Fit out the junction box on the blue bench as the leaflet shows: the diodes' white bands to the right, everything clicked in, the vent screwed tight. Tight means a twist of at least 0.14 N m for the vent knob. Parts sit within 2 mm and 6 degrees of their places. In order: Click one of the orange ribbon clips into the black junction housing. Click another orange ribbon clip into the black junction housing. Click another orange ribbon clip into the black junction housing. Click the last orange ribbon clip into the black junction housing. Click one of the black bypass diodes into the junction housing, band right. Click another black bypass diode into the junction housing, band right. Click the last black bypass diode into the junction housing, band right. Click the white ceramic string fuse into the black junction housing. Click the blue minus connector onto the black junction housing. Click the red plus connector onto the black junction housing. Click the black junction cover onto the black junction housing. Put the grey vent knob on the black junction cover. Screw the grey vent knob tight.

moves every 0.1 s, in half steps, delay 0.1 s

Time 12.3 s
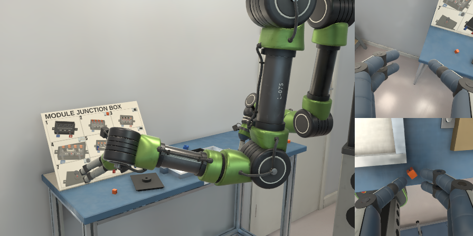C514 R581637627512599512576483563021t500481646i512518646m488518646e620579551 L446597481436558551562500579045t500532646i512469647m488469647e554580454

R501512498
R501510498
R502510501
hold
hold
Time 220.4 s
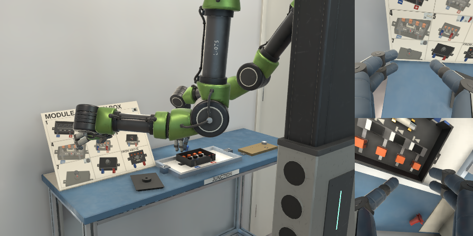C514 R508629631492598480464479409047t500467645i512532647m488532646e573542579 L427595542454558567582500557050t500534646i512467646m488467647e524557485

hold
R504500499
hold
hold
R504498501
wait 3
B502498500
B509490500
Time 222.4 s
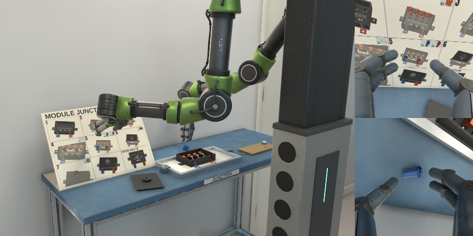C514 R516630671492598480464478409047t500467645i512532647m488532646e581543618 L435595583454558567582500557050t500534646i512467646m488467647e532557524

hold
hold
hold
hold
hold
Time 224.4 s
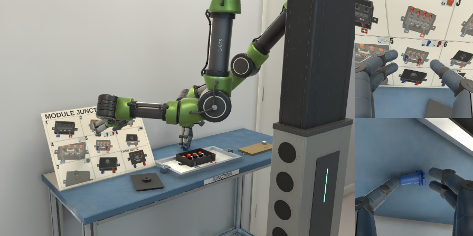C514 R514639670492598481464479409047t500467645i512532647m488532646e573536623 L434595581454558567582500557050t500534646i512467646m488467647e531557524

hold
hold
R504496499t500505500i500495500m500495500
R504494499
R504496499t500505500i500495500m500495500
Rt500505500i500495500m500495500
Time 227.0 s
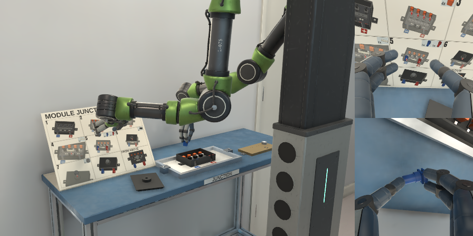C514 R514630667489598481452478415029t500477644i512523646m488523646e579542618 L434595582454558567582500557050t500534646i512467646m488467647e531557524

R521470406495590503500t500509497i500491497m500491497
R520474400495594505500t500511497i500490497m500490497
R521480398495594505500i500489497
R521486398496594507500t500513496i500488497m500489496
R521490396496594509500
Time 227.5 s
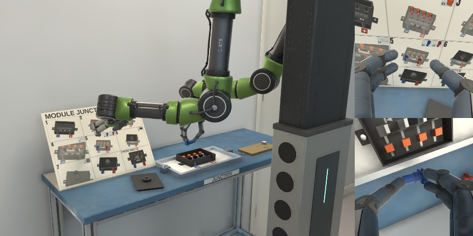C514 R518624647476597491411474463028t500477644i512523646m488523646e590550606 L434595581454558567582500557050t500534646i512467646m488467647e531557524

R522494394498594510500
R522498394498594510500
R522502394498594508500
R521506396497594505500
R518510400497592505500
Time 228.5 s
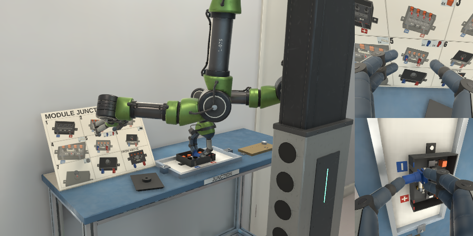C514 R525627608479594526439467572028t500478644i512523646m488523646e610556591 L434595582454558567582500557050t500534646i512467646m488467647e531557524

hold
hold
hold
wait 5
R501504504
R501508506500498502500
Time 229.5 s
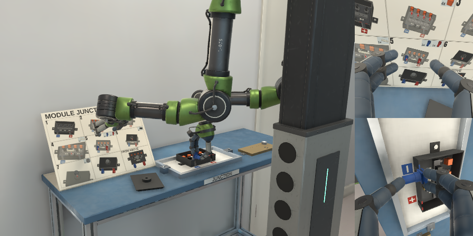C514 R525628606481594527444467576028t500478644i512523646m488523646e610556591 L434595582454558567582500557050t500534646i512467646m488467647e531557524

R501510506
R502508502
R502506500t500512497m500488496
R502504500
R502504498
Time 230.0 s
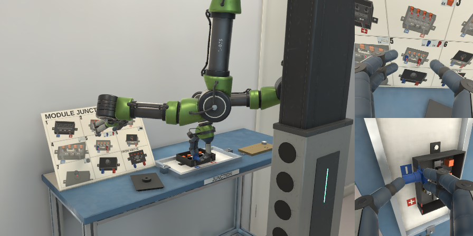C514 R525630607480594527444467576028t500477644i512523646m488523646e610556591 L434595582454558567582500557050t500534646i512467646m488467647e531557524

R502506500t500510498i500491498m500490497
Rt500508498i500493498m500492497
R502502500
hold
hold
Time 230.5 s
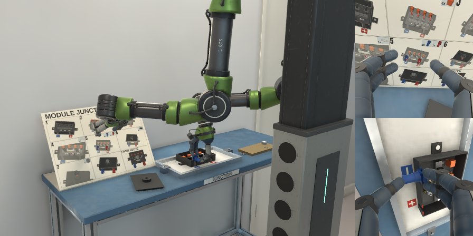C514 R525631607480594527444467576029t500476645i512522646m488522646e609556591 L434595581454558567582500557050t500534646i512467646m488467647e531557524

R502508500
R502516500
R502524500
R502524500
R502520500
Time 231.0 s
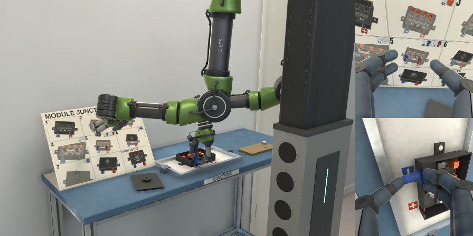C514 R525634607481594527444467576029t500476645i512522646m488522646e609556591 L434595581454558567582500557050t500534646i512467646m488467647e531557524

R502512500
R502508500t500510497i500493498m500492498
R502510500t500505498i500496499m500495499
Rt500503500i500497500m500496500
Rt500503500
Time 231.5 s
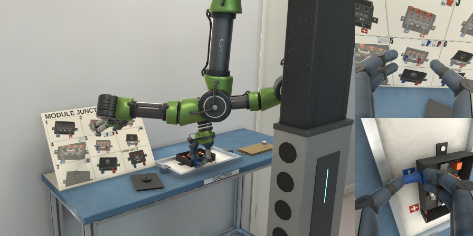C514 R525635607480594527444466576029t500476645i512523646m488523645e608556591 L434595581454558567582500557050t500534646i512467646m488467647e531557524

Rm500497500
Rt500505499
hold
Rt500503500i500497500m500497500
R502504500t500501500i500499500m500499500
R502502500t500499500i500501500m500501500
R502500500t500498500i500502500m500502500
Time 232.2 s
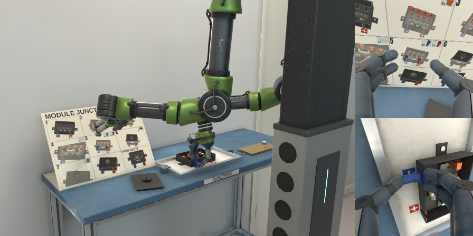C514 R525635607480594528444466575031t500475646i512524646m488523646e608556591 L434595581454558567582500557050t500534646i512467646m488467647e531557524

Rt500497500i500503500m500503500
Rt500496500i500504500m500504500
Rt500493500i500505500m500507501
R504498499t500492500i500504500m500505501
Rt500491500
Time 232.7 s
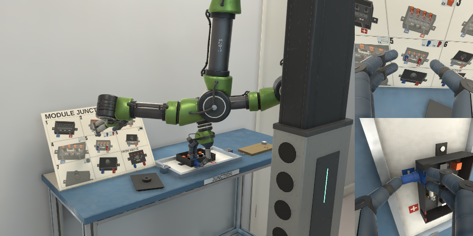C514 R524635607480594527444467576039t500473645i512529646m488528646e608556592 L434595582454558567582500557050t500534646i512467646m488467647e531557524

Rt500491500
Rt500496501
R507490497t500497501i500499500m500499500
R507474497
R504458499492498500500
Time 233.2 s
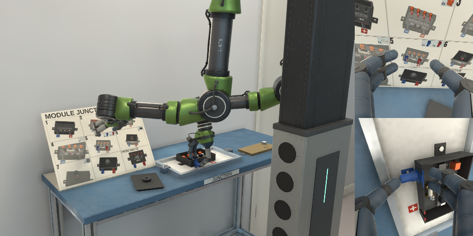C514 R524635607480594527444466576043t500470645i512531646m488531647e608556591 L434595582454558567582500557050t500534646i512467646m488467647e531557524

R502448500483496503500t500499500
R501450496473496503500t500501500
R500456488467494501500t500502500
R498474479467494501500
R495490473471494502500
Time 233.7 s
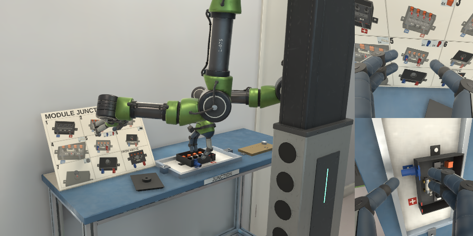C514 R525625606479597514442476578045t500468645i512530646m488530647e610556592 L434595581454558567582500557050t500534646i512467646m488467647e531557524

R496504479481496502500
R498508487
R501512496
R502514498
R502514500
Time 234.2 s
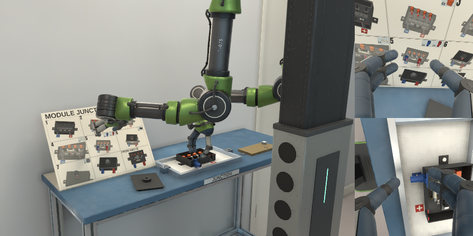C514 R523625602478597500440486579044t500469645i512530646m488530647e608556593 L434595581454558567582500557050t500534646i512467646m488467647e531557524

R502514502
R502514502
R502514500
R502514500500500500500
R502514500
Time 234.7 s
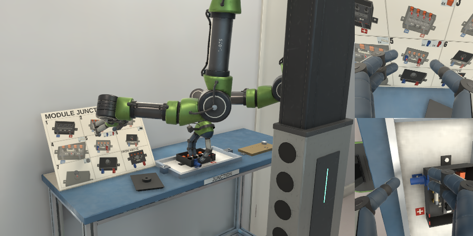C514 R523628603478597500440486579044t500469645i512530646m488530647e607556593 L434595582454558567582500557050t500534646i512467646m488467647e531557524

R502514500
R502512500
R502514500
R502514500
R500514500
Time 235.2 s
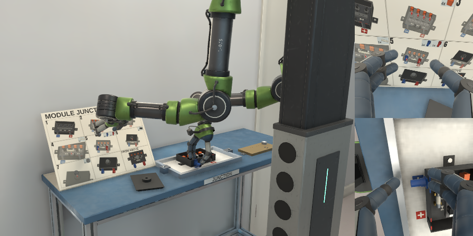C514 R523632603478598500440487579044t500469645i512530646m488530647e606556594 L434595582454558567582500557050t500534646i512467646m488467647e531557524

R502512500
R502512500
R502516498m500500501
hold
hold
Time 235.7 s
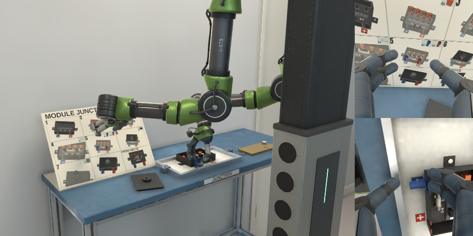C514 R523633603477597501440485579043t500469645i512530646m488529645e605556594 L434595581454558567582500557050t500534646i512467646m488467647e531557524

Rm500501503
hold
hold
R505498503497500495500m500501503
R506486509499500494500
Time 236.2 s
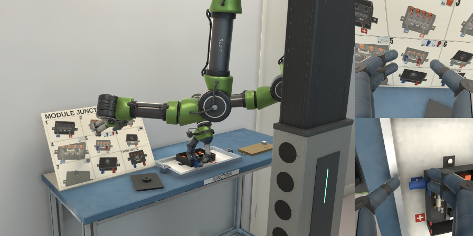C514 R523633603477597502441484579043t500469645i512530646m488529645e606556594 L434595582454558567582500557050t500534646i512467646m488467647e531557524

R508488522505502487500m500501503
R506496532508502481500 L502498500
R505514526511504478500m500500499
R503524513512502480500m500499498
R504524503509502487500
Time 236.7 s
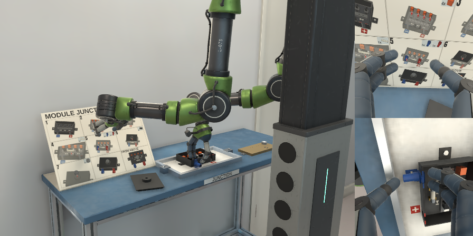C514 R524633608487599506440488579044t500469645i512530646m488530648e601555595 L434595582454558567582500557050t500534646i512467646m488467647e531557524

R502518498
hold
hold
hold
Rt500503500i500496500m500496500
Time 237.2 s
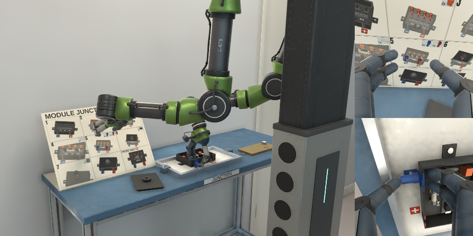C514 R524637608492599509440488579042t500471645i512530646m488529647e597554596 L434595582454558567582500557050t500534646i512467646m488467647e531557524

Rt500504500m500495500
Rt500504500i500496500m500495500
Rt500499500i500496500m500499500
Ri500496500
Rt500506499m500495499
Rt500513497i500494499m500491498
Rt500517495i500490497m500488497
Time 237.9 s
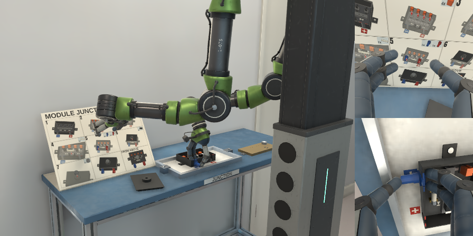C514 R524637608492599509440488579035t500473645i512525647m488525647e598554596 L434595582454558567582500557050t500534646i512467646m488467647e531557524

hold
R502498500i500489496m500487496
R502496500
Ri500489497
hold
R502496500
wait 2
Rt500508498i500494499m500494499 L526488483489494485500t500499500i500501500m500501500
R502498500t500501500i500500501m500500501 L550478467476490469500
Rt500499500i500502500m500502500 L572470459462486447500
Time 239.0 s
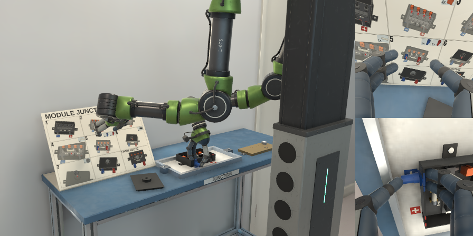C514 R524637608492599509440488579034t500474645i512525646m488525647e598554596 L436594580455562565581498558049t500534646i512468646m488468647e532557524

R502494500t500498500i500503500m500503500 L584470466451484439500
R502480500502500502500t500497499i500504499m500504499 L606474479450482447500
R504464501501500506500t500494500i500505500m500506500 L627480495450480463500
R509442504500506512500i500505500m500505500 L638490516458482485500
R518428510496514520500 L632498535465484501500
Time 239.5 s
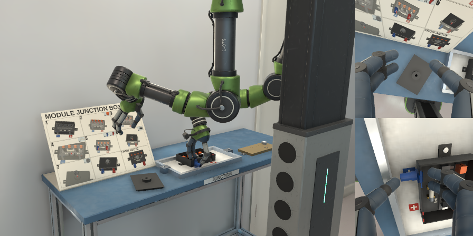C514 R523633608490599510440486579045t500468645i512530646m488531647e599554595 L457590575476591533571493570048t500534646i512468646m488468647e539557522

R530414531492524529500 L615506548471488510500
R547412550489534534500 L595512554476490516500
R562414576487540536500 L578516559484490519500
R573422590487544534500 L567522563494490521500
R578432600487546532500 L560526567505488527500
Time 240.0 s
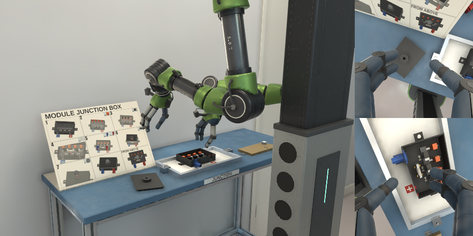C514 R532615618471595507462482591049t500466645i512533647m488533647e616557592 L479592585465593512563514577048t500534646i512468646m488468647e550555510

R582440600490546531500 L557532569518488532500
R582450600492544529500 L552538576531484537500
R584456601494544527500 L546546583541482537500
R583462603496544528500 L538556602541480531500
R583466605496544528500 L526568622532478521500
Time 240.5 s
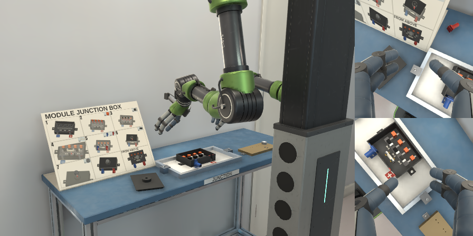C514 R548603640453587513498485599049t500466645i512533647m488533647e627557584 L489600602442579519549515586048t500534646i512468646m488468647e545552496

R586470609498544528500 L507578636519476508500
R587472614500546529500 L486584638508474500500
R591476616500548529500 L464586627499472494500
R593478617501550527500 L444584613496472491500
R593480615501550525500 L432578594496474491500
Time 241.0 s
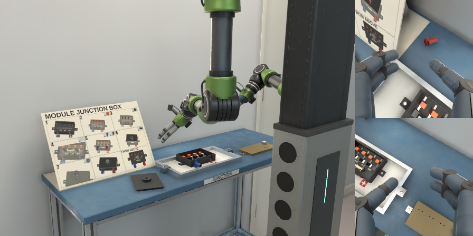C514 R566596664442576529533490594049t500466645i512533647m488533647e624557580 L488617630435574515531508595048t500534646i512468646m488468647e534557517

R591484613501550525500 L423570578496476491500
R589488612503548523500 L424560560497480493500
R586494607504548521500 L432548545497482493500
R578500598508544520500 L447536530499486496500
R567506583509538516500 L461524519499490496500
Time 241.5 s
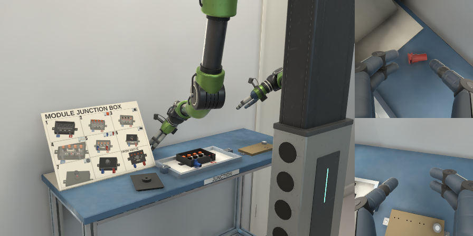C514 R585593689443566550565498576049t500466645i512533647m488533647e622557588 L473631645437578502515510598048t500534646i512468646m488468647e527554547

R553510562510530512500 L478514508
R538510544508522510500
R522506523
R508502510504506503500
hold
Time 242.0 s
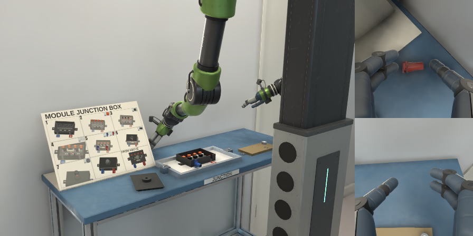C514 R595595702448558563577501563049t500466645i512533647m488533647e623557592 L469634647438579500513510599048t500534646i512468646m488468647e524552554

hold
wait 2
R501498496
R499498494
hold
R499498494
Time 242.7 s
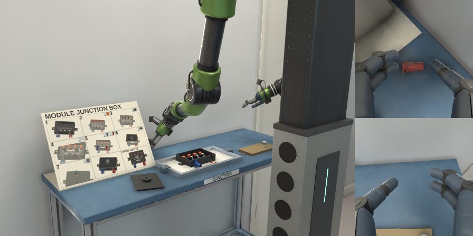C514 R595595702448558563578500563049t500466645i512533647m488533647e623557592 L469634647438579500513510599048t500534646i512468646m488468647e524552554

hold
hold
hold
L499512496
L497524495
L497530495
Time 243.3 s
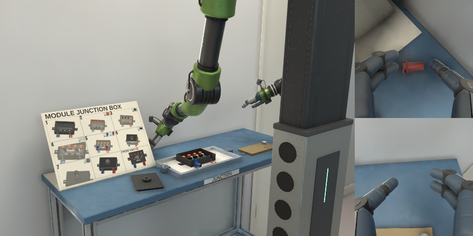C514 R594595701448558563578500563049t500466645i512533647m488533647e623557592 L469634647438579500513510599048t500534646i512468646m488468647e524552554

L498524498
L500516498
L500512498
hold
hold
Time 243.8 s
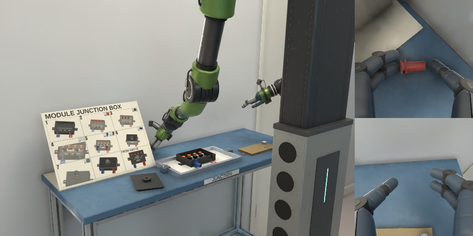C514 R594595701448558563578500563049t500466645i512533647m488533647e623557592 L468640646438579500513510599048t500534646i512468646m488468647e523550557

hold
Lt500496500i500504500m500504500
Lt500495500i500505500m500505500
Lt500495500i500505500m500505500
Lt500495500i500505500m500505500
Lt500499500i500501500m500501500
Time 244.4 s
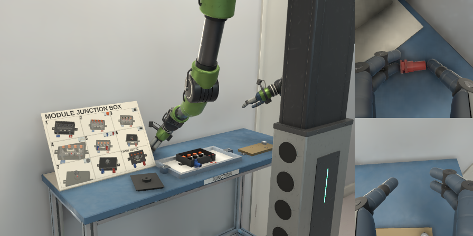C514 R594595701448558563578500563049t500466645i512533647m488533647e623557592 L468640646438579500513510599040t500529646i512472646m488471647e523550558

Lt500496499i500503499m500504499
Lt500492498i500505499m500507499
Li500505499
Li500504500m500508499
L505492497500502500500t500495499i500503500m500509499
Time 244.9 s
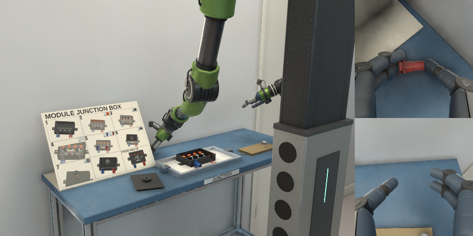C514 R594595701448558563578500563049t500466645i512533647m488533647e623557592 L468640646438579500513510599031t500523645i512478646m488472647e523550558

L510486492500506500500m500508499
L521486488500518500500t500497500i500501500m500506499
L530488482500530500500t500499500i500498500m500505499
L537494479502542500500
L541494478502548500500
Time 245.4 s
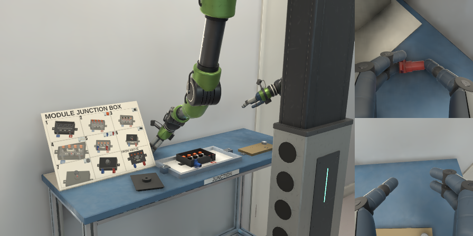C514 R594595701448558563578500563049t500466645i512533647m488533647e623557592 L471638645439579505521511597031t500524645i512480646m488473647e525553552

L542498476502550500500t500499500m500504499
L541498478500550500500i500499501
L537502481500546500500t500499500
L531504486500540500500m500503499
L521508488500532500500i500499500
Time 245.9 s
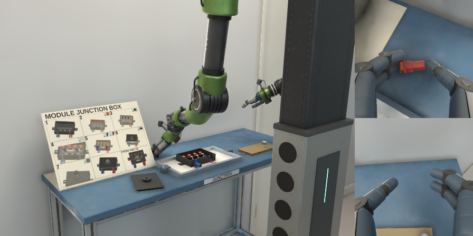C514 R594595701448558563578500563049t500466645i512533647m488533647e623557592 L480638641444579526554510584033t500525646i512477646m488473647e528556538

L512510492502524500500
Lt500499500
hold
hold
Lm500502500
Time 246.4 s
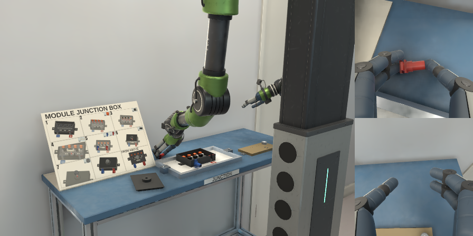C514 R594595701448558563578500563049t500466645i512533647m488533647e623557592 L483640640449579535567510574034t500526646i512477647m488473647e529557535

hold
hold
L500500498t500499500m500501500
L500502498t500501500i500499500m500499500
L500500498t500503500i500497500m500498500
L500496498t500504500i500496500m500496500
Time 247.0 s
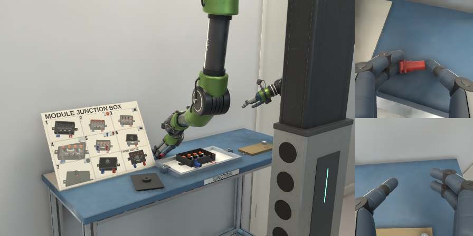C514 R594595701448558563578500563049t500466645i512533647m488533647e623557592 L483640640449579535566510574034t500526646i512476647m488473647e529556535

L500484498498500498500t500505500i500495500m500495500
L500470498495498495500t500505500i500494500m500495500
L500468502481490484500i500496500m500499500
L497474504465482472500
L495480505453474462500
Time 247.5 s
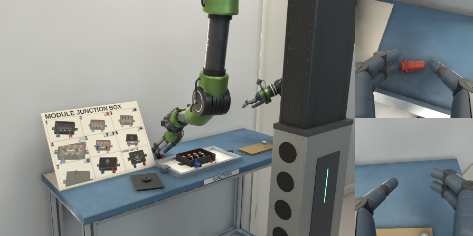C514 R594595701448558563578500563049t500466645i512533647m488533647e623557592 L484637640451582531566510575047t500532646i512469647m488468647e529557535

L493484503446472454500
L495482503450472455500
L498484502457476459500
L500488500470482467500
L500492498479488475500
